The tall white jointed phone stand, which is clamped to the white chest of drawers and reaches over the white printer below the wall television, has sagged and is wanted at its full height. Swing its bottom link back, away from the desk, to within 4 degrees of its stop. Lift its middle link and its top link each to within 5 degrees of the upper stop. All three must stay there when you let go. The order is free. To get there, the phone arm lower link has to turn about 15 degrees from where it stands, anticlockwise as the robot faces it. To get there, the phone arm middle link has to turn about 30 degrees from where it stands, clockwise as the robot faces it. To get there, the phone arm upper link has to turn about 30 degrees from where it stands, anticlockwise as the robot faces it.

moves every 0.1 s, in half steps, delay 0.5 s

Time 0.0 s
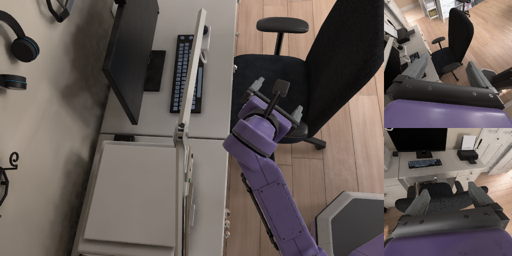C563 R642698456421546541530470591094e761699410 L531668349538553576577528442094e548687250

hold
L498502502501498504500
L493504505500494510500
L486506511498488521500
L479510516498482531500
L474512522498478539500
L470512524498476543500
L468512525498476543500
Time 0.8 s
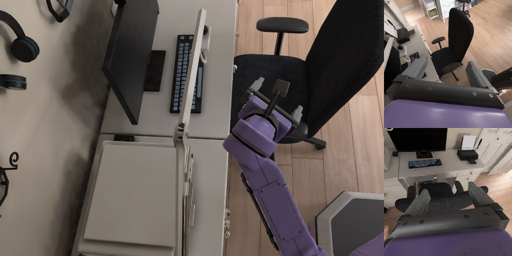C563 R641698456421546541530470591094e761699410 L531668349537554576577529443094e548687250

L468512525498476543500
L468512525498474543500
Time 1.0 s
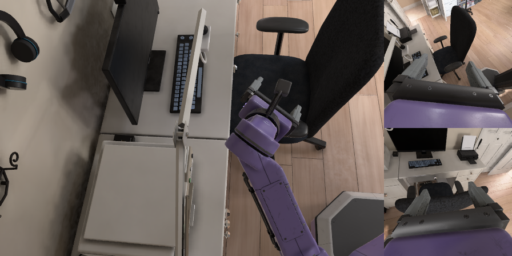C563 R641698456421546541530470591094e761699410 L529669350531556577577533445094e548687250

L466510525499474545500
L466510525501474545500
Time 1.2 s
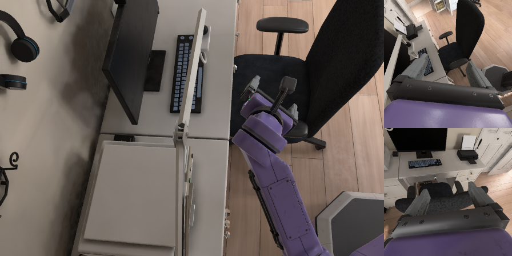C563 R641698457421546541530470591094e761699410 L527670352519559578576541450094e548687249

L464510525500476543500
L464510525498476543500
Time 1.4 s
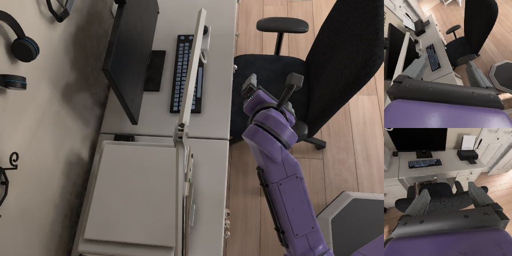C563 R642698457421546541530470591094e761699410 L525671354507561579573550454094e548687249

L462510526498476543500
L460508526498476543500
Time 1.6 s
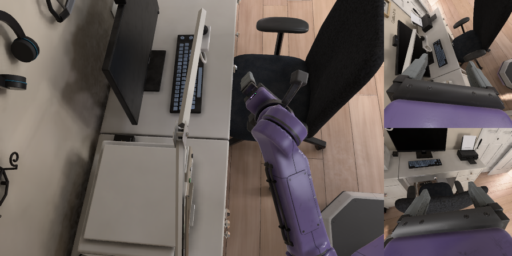C563 R641698457421546541530470591094e761699410 L522672356493562578570559459094e548687249

L459508529498476543500
L457506529498476543500
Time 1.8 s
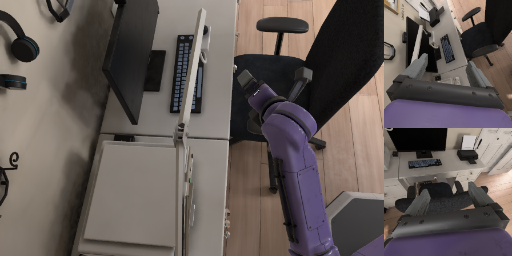C563 R642698457421546541530470591094e761699410 L519673358480560577564568464094e548687249

L455508529498474543500
L451508530499474545500
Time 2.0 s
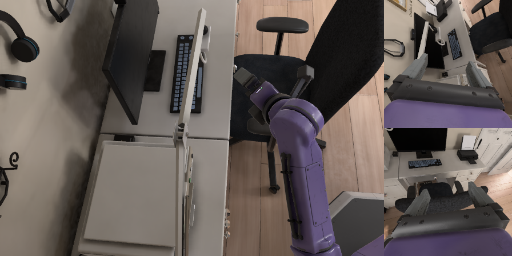C563 R642698456421546541530470591094e761699410 L516674360468557575558575468094e548687250

L449508532499474545500
L441506534499476545500
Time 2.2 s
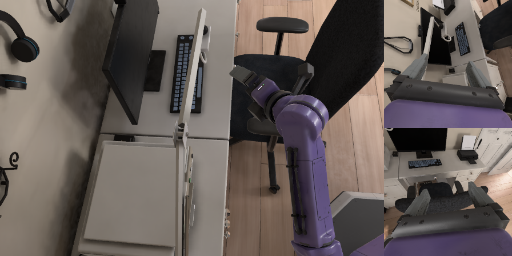C563 R641698457421546541530470591094e761699410 L513675362456553572551581471094e548687251

L436506537498476543495
L427506541498476543500
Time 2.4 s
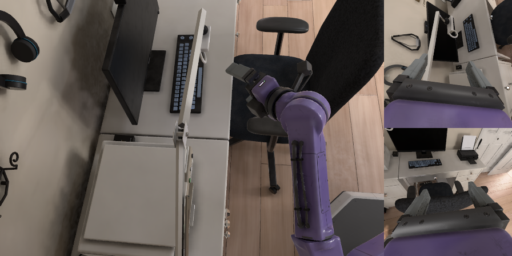C563 R642698457421546541530470591094e761699410 L509675365445547569542587474094e547686253

L417506545498476541495
L413506544499480535500e483496569
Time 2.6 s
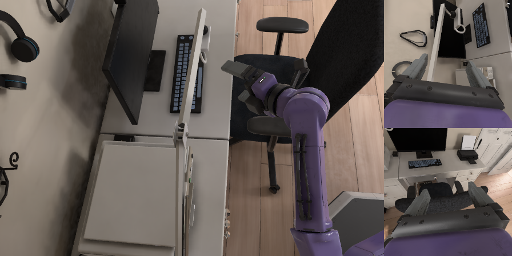C563 R642698457421546541530470591094e761699410 L505676367434540564533592477094e546685255

L412506542499484527496
L421506536500488518500
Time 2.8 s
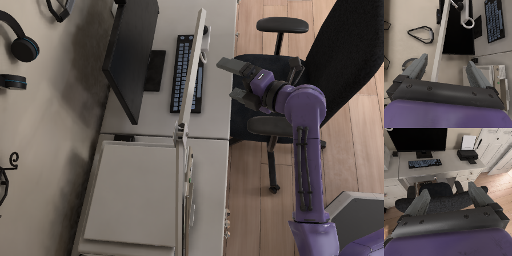C563 R642698456421546541530470591094e761699410 L500676370426531559523595478094e545684259

L432504530500492512495
L449504522
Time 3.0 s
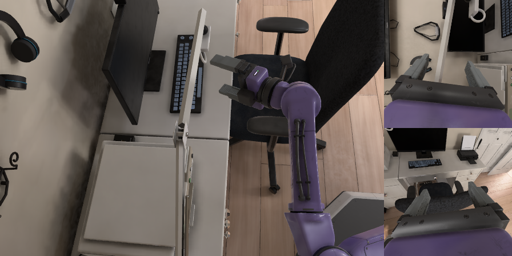C563 R642698456421546541530470591094e761699410 L494677374419522554512597479084e543683264

L466504515
L479502508
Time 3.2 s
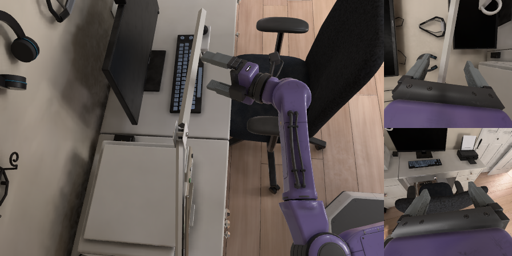C563 R642698457421546541530470591094e761699410 L487677378414514549504598479080e542683269

hold
hold
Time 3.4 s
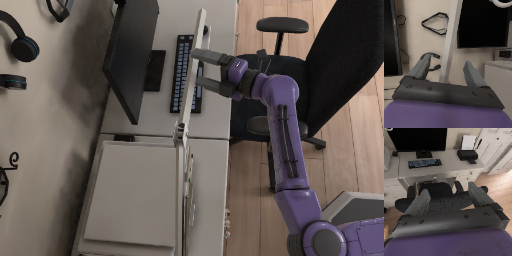C563 R641698457421546541530470591094e761699410 L481677381412510546500598479075e541682274

hold
hold
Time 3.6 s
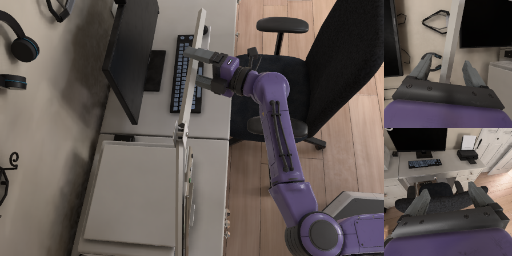C563 R641698457421546541530470591094e761699410 L477678383411508546498598479075e541682276

L503498495500500500476
L506496491500500500460
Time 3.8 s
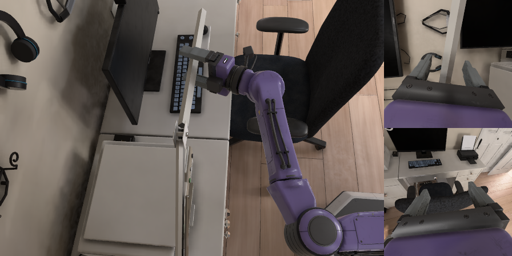C563 R642698457421546541530470591094e761699410 L475678384411508545498598479075e541682277

L506496491500500500460
L505498493500500500486
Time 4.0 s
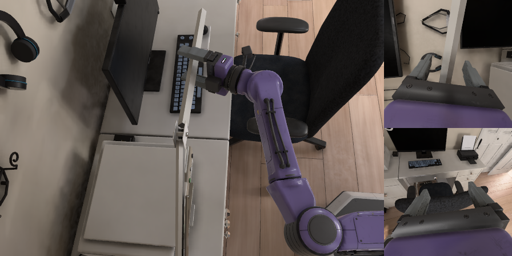C563 R642698457421546541530470591094e761699410 L475678383411508545498598479075e541682277

L501498494
L501496494
L500484490504498499493
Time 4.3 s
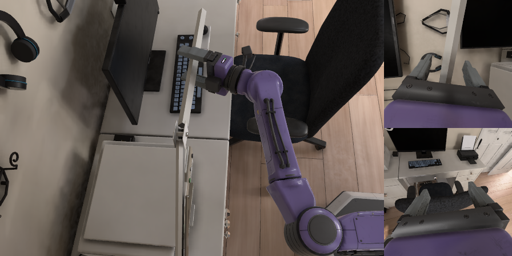C563 R642698457421546541530470591094e761699410 L475678383411508545498598479049e541682276

L499468484508498500500
L499442474516498499500
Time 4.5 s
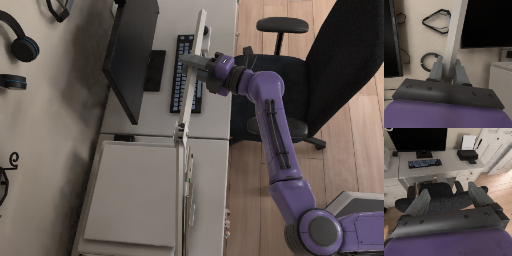C563 R642698457421546541530470591094e761699410 L476677383411508546498598479028e541682276

L499416465524500499500
L499392455532500498500
L499378445536500499500
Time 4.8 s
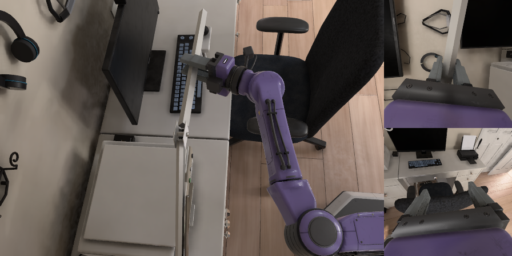C563 R641698457421546541530470591094e761699410 L476677383411508546498598479028e541682276

L497370435540500498500
L498370429540498498500e508498468
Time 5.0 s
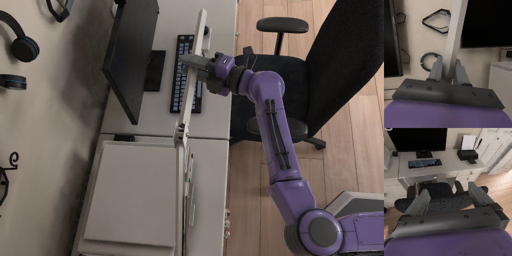C563 R641698457421546541530470591094e761699410 L475676382411508545499598480028e541682274

L497372421540498498500
L496374417540498498500
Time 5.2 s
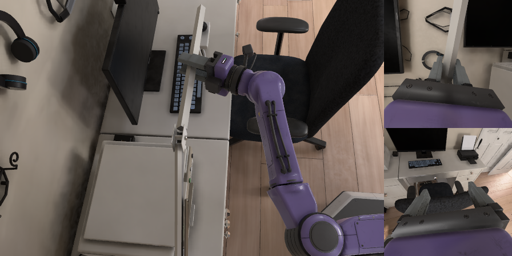C563 R641698457421546541530470591094e761699410 L475669379411506546499599486028e542681272

L497378413538498499500
L496382409538498499500
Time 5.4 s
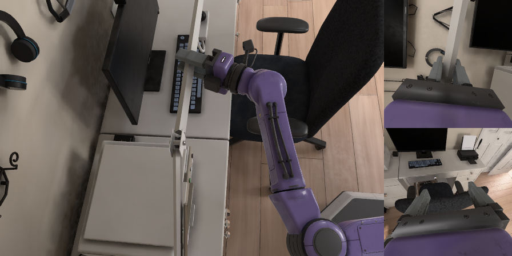C563 R641698457421546541530470591094e761699410 L474660374412502547501600497028e543680269

L495388403538498499500
L494390399538498499500
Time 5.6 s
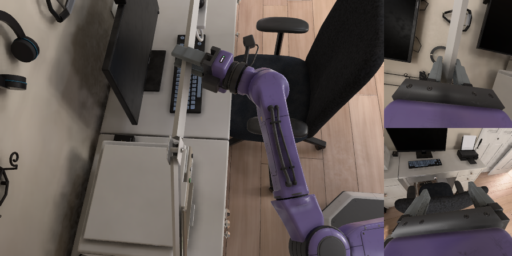C563 R641698457421546541530470591094e761699410 L474650369412498547502600508028e543680267

L495396395538498497500
L495398393538498497500
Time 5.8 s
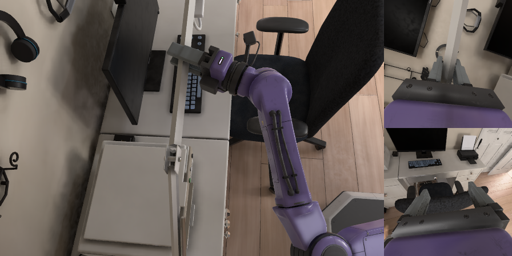C563 R641698457421546541530470591094e761699410 L473640362411494546503598519028e544680264

L494404389536498497500
L496406387536498499500
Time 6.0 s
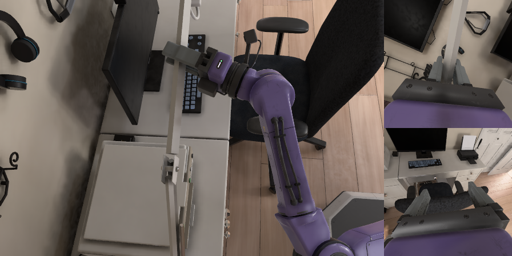C563 R641698457421546541530470591094e761699410 L472631355411490545503596529028e545680261

L495412383536498499500
L494416379536500497500
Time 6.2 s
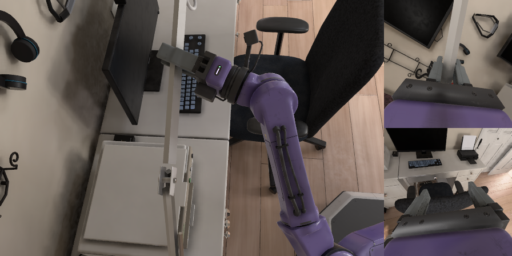C563 R641698457421546541530470591094e761699410 L472622347411486544504592539028e546679259

L494420377536500497500
L496424374536500497500
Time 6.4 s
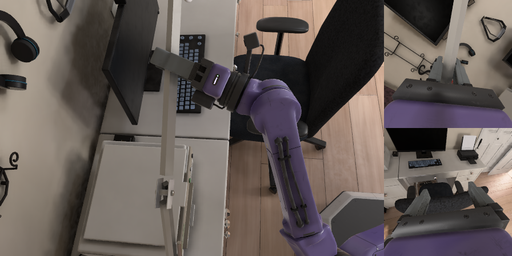C563 R641698457421546541530470591094e761699410 L471615338411482542505587548028e547679257

L496430376534498497500
L497434380532498498500
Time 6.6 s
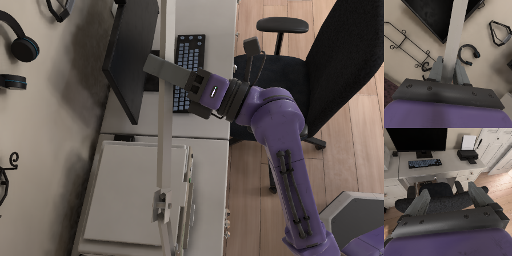C563 R641698457421546541530470591094e761699410 L470608329411479540506582557028e547679255

L496442389528498498500
L498450398526498499500
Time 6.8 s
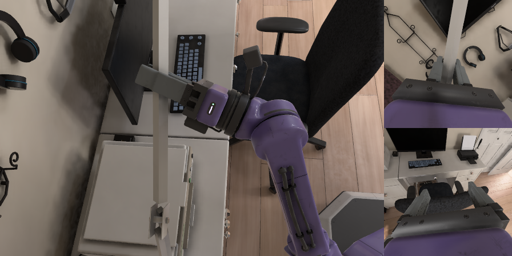C563 R641698457421546541530470591094e761699410 L469601319410476538507576565028e548679254

L499458413522498500500
L501466422520498500500
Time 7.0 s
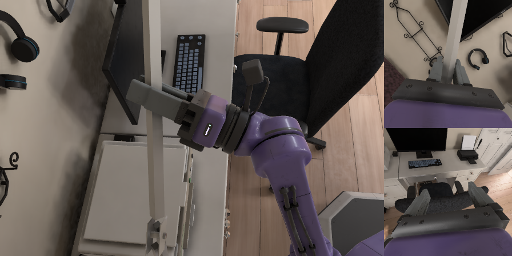C563 R641698457421546541530470591094e761699410 L468596309410474535508569572028e549678252

L502472436516500499500
L504478446514500499500
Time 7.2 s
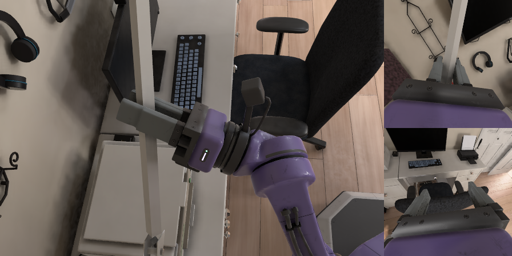C563 R641698457422546541530470591094e761699410 L467591299410471533508562578028e550678252

L504484460510500500500
L505488473508500500500
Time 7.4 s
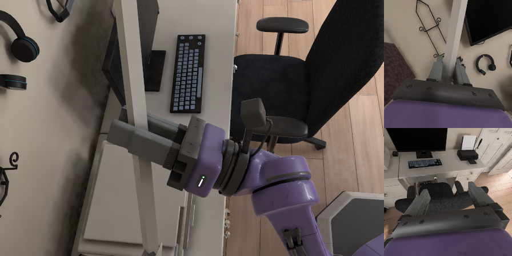C563 R641698457421546541530470591094e761699410 L466587291410470530509556582028e550677251

hold
hold
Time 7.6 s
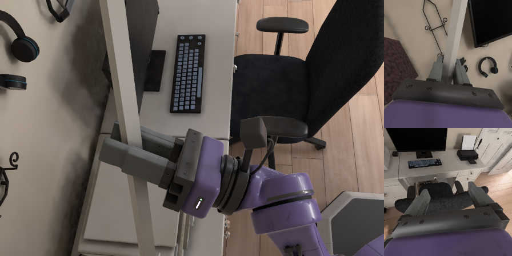C563 R641698457422546541530470591094e761699410 L465585286410468528509552585028e550676251

hold
hold
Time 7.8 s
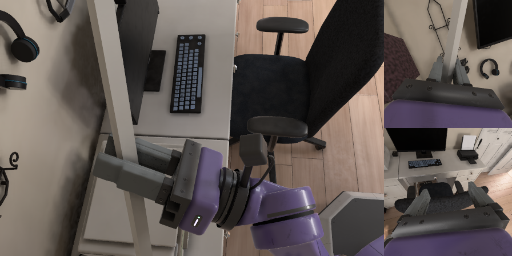C563 R641698457422546541530470591094e761699410 L465583282409468528509549587028e551675251

L505492497500500500500
hold
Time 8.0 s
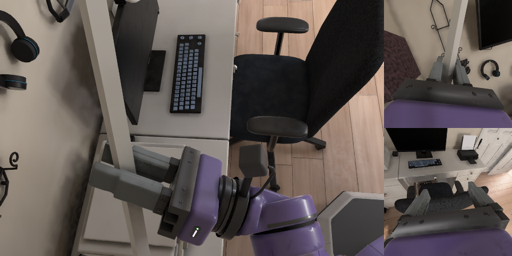C563 R641698457422546541530470591094e761699410 L465583280409467527509548587028e551675251

hold
hold
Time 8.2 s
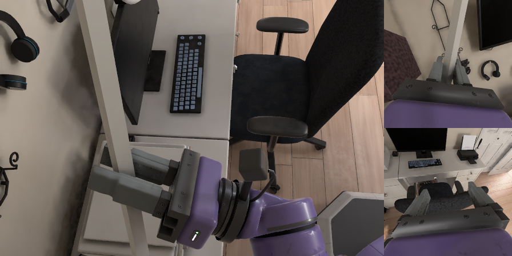C563 R641698457422546541530470591094e761699410 L465583279410467527509547588028e551675251

L506494501
L506492499
hold
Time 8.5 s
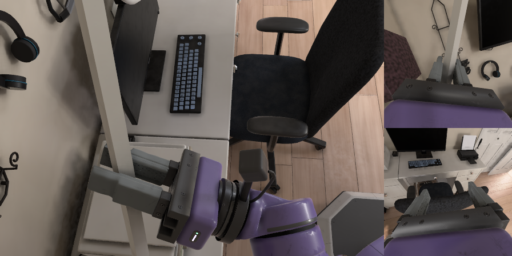C563 R641698457422546541530470591094e761699410 L465583279410467527509547588028e551675251

hold
hold
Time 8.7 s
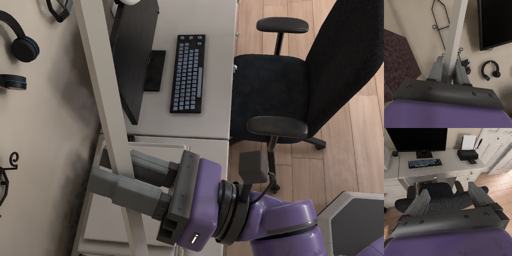C563 R641698457422546541530470591094e761699410 L465582279410467527509547588028e551675251

hold
L506498501500500500526
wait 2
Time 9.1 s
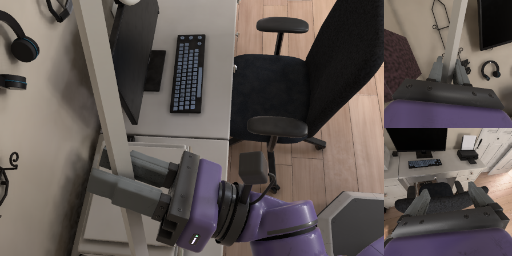C563 R641698457422546541530470591094e761699410 L465582278410467527509547588028e551675251

hold
L503508504500500500516
L520514500498500500500
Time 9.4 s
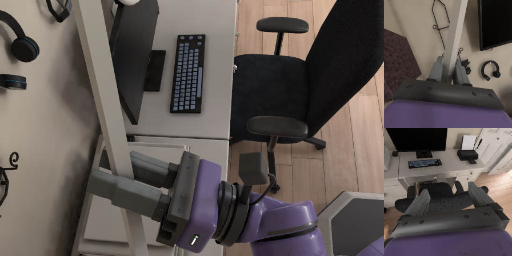C563 R641698457422546541530470591094e761699410 L465582278410467527509547588028e551675251

L550518494498500500514
L583522486
